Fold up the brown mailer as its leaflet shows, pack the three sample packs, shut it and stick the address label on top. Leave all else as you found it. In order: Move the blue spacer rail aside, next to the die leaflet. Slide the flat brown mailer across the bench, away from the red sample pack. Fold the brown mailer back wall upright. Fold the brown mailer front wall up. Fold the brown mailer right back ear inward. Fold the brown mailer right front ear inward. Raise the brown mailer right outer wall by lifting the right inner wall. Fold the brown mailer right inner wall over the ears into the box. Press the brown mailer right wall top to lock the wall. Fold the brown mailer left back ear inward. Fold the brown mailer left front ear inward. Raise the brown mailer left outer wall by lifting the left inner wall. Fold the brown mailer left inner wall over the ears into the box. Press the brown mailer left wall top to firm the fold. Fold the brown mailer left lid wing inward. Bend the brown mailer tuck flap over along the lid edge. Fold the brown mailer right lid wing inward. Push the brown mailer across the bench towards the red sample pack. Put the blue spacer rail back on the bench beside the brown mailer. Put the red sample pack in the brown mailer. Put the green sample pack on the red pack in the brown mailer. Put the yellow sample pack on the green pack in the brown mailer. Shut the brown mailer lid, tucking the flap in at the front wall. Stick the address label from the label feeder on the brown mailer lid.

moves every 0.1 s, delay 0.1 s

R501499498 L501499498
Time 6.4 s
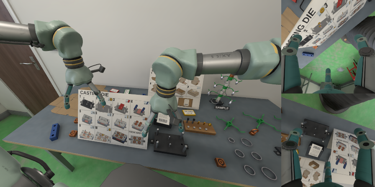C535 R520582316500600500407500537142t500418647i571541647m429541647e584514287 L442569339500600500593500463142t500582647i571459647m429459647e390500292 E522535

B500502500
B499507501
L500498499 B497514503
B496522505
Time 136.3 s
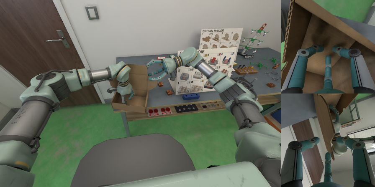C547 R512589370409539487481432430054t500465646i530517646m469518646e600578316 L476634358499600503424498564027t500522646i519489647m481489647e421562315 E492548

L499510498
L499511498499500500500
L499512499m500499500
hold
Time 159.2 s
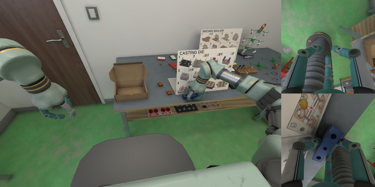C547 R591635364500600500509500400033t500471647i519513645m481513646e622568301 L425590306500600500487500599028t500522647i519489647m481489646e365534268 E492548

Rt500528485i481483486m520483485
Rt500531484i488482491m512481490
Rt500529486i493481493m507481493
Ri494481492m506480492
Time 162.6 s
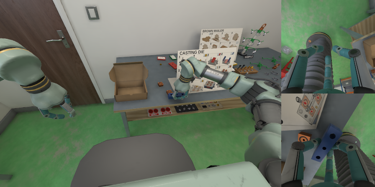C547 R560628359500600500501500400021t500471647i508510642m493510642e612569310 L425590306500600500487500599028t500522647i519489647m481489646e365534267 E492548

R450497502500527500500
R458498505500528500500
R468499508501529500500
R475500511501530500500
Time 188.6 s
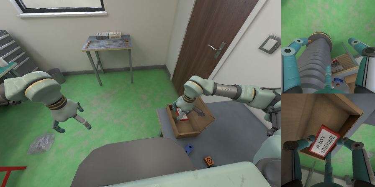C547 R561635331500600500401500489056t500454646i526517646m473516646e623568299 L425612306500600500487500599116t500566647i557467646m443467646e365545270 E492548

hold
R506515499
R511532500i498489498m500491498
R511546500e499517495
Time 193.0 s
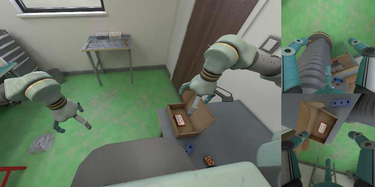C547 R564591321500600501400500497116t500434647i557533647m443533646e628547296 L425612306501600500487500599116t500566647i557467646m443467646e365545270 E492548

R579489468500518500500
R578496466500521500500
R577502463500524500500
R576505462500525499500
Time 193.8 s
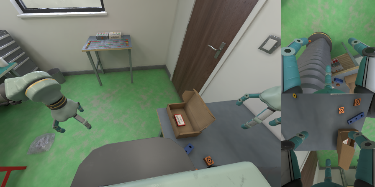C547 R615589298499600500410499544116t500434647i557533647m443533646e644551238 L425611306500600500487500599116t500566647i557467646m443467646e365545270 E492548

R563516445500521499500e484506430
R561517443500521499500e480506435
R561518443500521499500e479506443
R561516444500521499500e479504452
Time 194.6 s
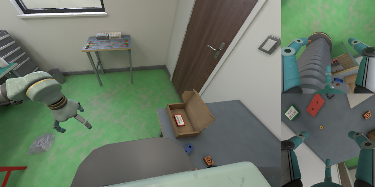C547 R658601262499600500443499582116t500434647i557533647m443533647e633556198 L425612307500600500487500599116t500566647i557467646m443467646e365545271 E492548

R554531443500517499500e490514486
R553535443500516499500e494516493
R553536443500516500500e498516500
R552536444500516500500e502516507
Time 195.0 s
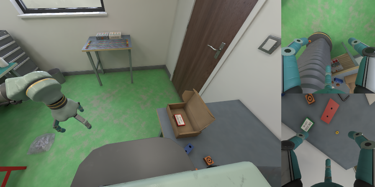C547 R677611243499600501461499592116t500434647i557533647m443533646e629560193 L425612307500600500487500599116t500566647i557467646m443467646e365545271 E492548

R548540453499514499500e507520516
R540549469499511499500
R528546484499508499500
R515530495
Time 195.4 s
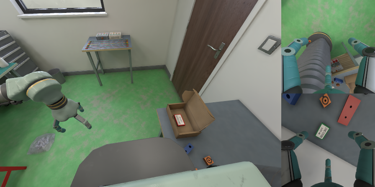C547 R693625227499600500478499597116t500434647i557533647m443533646e630566197 L425612307500600500487500599116t500566647i557467646m443467646e365545271 E492548

hold
hold
hold
hold
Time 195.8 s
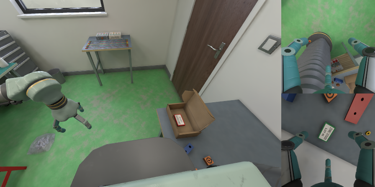C547 R697633225499600500481500598116t500434647i557533647m443533646e632570201 L425612307500600500487500599116t500566647i557467646m443467646e364545271 E492548

hold
hold
R500499500
R500499500
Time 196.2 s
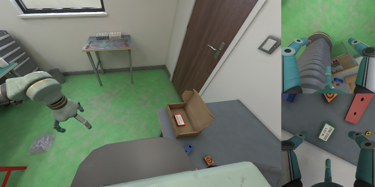C547 R697633226500600500481500598116t500434647i557533647m443533646e632571201 L425612307500600500487500599116t500566647i557467646m443467646e365545271 E492548

hold
hold
R499518500t500504500i497498500m504498500
R499538500t500505500i496498500m505497500
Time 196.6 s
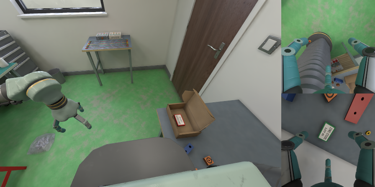C547 R697633226500600500481500598116t500434647i557533647m443533647e632571201 L425612307500600500487500599116t500566647i557467646m443467646e365545271 E492548

R498552500i496498500
R499553500i496498500m505497500
R499546500t500501500i496497500m505497500
R499537499t500502500i496497500m505497500
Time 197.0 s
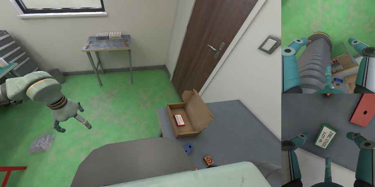C547 R697650226499600500481500598105t500439647i553531647m449530646e631579205 L425612307500600500487500599116t500566647i557467646m443467646e364545271 E492548

R499522499500499499500t500503500i496497500m505497500
R499510499t500503500i496498500m505497500
Rt500503500i496498500m505497500
Rt500504500i496498500m505497500
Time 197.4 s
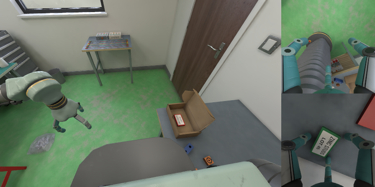C547 R697658226500600500481500598095t500442647i549528647m454526646e631584208 L425612307500600500487500599116t500566647i557467646m443467646e364545271 E492548

Rt500504500i496497500m505497500
Rt500504500i496497500m505498500
Rt500503500i496497500m504498500
Rt500504500i495498500m504498500
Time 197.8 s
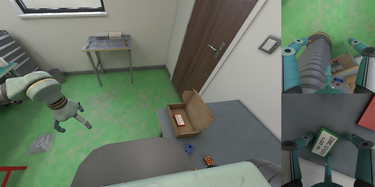C547 R697658226500600500480500598086t500447647i546526646m459524646e631584208 L425612307500600500487500599116t500566647i557467646m443467646e365545271 E492548

Rt500504500i495498500m504497500
Rt500505500i495498500m504497500
Rt500505500i496497500m504497500
Rt500505500i496497500m504498500
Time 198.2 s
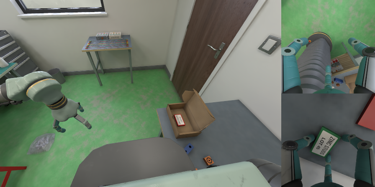C547 R697658226500600500480500598077t500452647i542524646m463521646e631584208 L425612307500600500487500599116t500566647i557467646m443467646e365545271 E492548

Rt500505500i496497500m504498500
Rt500505500i496498500m504498500
Rt500499500i496498500m500499500
Rt500499500i496498500
Ri496497500
Ri496497500
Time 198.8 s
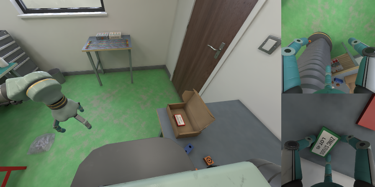C547 R697658226500600500480500598071t500454647i538522647m465520647e631584208 L425612307500600500487500599116t500566647i557467646m443467646e365545271 E492548

Ri496497500
Ri496497500
Rt500503499i498498499m503498499
Rt500508498i492495498m508495498
Rt500512498i487492497m514492497
Rt500512498i486492497m513492497
Rt500514498i489492498m512491497
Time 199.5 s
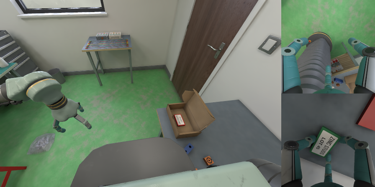C547 R697658226500600500480500598063t500456646i532520646m469519646e631584208 L425612307500600500487500599116t500566647i557467646m443467646e365545271 E492548

Rt500515497i494492498m507490497
Rt500514497i496491498
Rt500513498i497491498m504489498
hold
Ri497490498m504488498
hold
Ri498490498m503489497
R499499498
hold
R499499497t500515497i499491499m502489498
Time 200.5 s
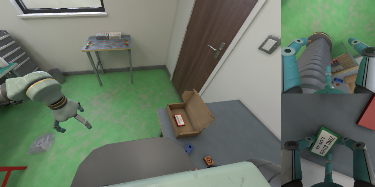C547 R697658226500600500480500598057t500455647i527518645m473518645e631584208 L425612307500600500487500599116t500566647i557467646m443467646e365545271 E492548

hold
hold
Ri500490498m501489498
hold
R499496499
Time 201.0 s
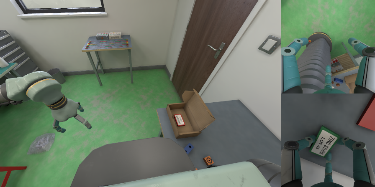C547 R697658226500600500480500598057t500455647i527518645m473517645e631584208 L425612307500600500487500599116t500566647i557467646m443467646e365545271 E492548

R498480500
R497460501
R493440502
R488429505
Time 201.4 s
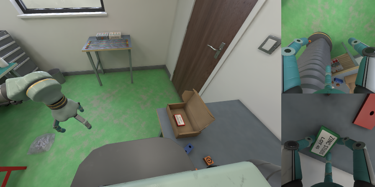C547 R697651226500600500481500598057t500455647i527517645m473517645e630581205 L425612307500600500487500599116t500566647i557467646m443467646e364545271 E492548

R476430515501495500500
R464437527501490501500
R452447537500485501500
R446453543500483501500e494479485
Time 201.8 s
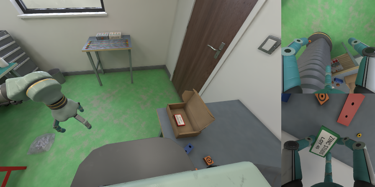C547 R689629232500600500474500597057t500455647i527517645m473517645e629568196 L425612307500600500487500599116t500566647i557467646m443467646e365545271 E492548

R442456545500482500500
R442456546500481500500
R441456546500481501500
R441457547501480501500
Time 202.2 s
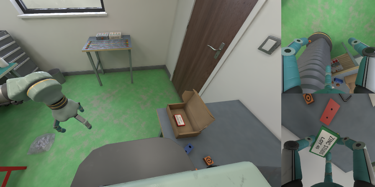C547 R670614247501600500455501589057t500455647i527517645m473517645e628561191 L425612307500600500487500599116t500566647i557467646m443467646e365545271 E492548

R441462550501480501500e513485518
R440468553501480501500e518490529
R440474556500479501500e522493539
R440477557500479501500e525493550
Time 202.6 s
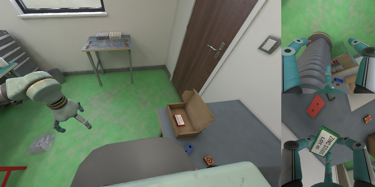C547 R650601265501600500436500576057t500455647i527517645m473517645e632554196 L425612307500600500487500599116t500566647i557467646m443467646e365545271 E492548

R441478558500479501500e525493559
R441480558500479501500e525495567
R440479558501479500500e521495575
R439480558501479500500e517495582
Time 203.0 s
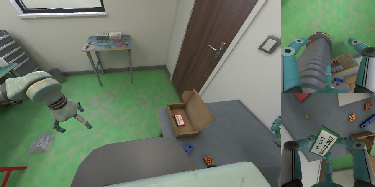C547 R631595285500600500419500558057t500455647i527517645m473517645e640552214 L425612307500600500487500599116t500566647i557467646m443467646e365545271 E492548

R437482555501478500500e511496586
R434484551500477501500
R430489546500475501500
R427492542500474501500
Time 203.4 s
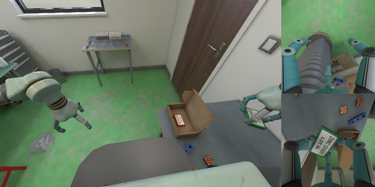C547 R610590303500600500406500535057t500455647i527517645m473517645e645550242 L425612307500600500487500599116t500566647i557467646m443467646e365545270 E492548

R425495539501474500500
R423498537501475500500
R421504532501478500500
R421512528500482501500
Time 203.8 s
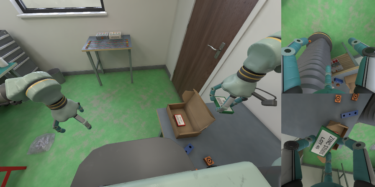C547 R585588317501600500400501506057t500455647i527517645m473517645e640548272 L425612306500600500487500599116t500566647i557467646m443467646e365545270 E492548

R428526522500486501500
R437540519500491501500
R452556515501495501500
R466568512e474535527
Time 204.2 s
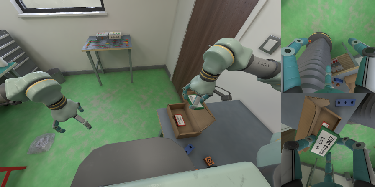C547 R561598325500600500400500490057t500455647i527517645m473517645e627551297 L425612306500600500487500599116t500566647i557467646m443467646e365545270 E492548

R482576510
R497577508
R514570507
R526557506
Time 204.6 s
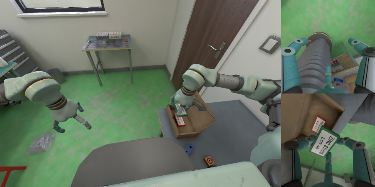C547 R555623329500600500401500489057t500455647i527517645m473517645e620563304 L425612306501600500487500599116t500566647i557467646m443467646e365545270 E492548

R524535504
R515516502
R505504500
R501499500500500499500i501491499
